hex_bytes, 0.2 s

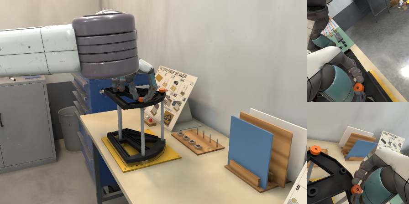R -48 268 943, 0 100 -1, 96 0 -26, 18, tips 21 39 153, 34 78 154, 8 78 154. L -153 269 1094, -1 100 0, -27 -1 96, 18, tips 22 -39 153, 34 -77 154, 8 -78 154. Base. Camera 547, 0 30 96, 100 1 0

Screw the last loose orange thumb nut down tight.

7F48007F98097EB400CD67FD7DA80080383080380081F8018067FD7FD8028193FFCF48048248038017E28008007E0801800800800
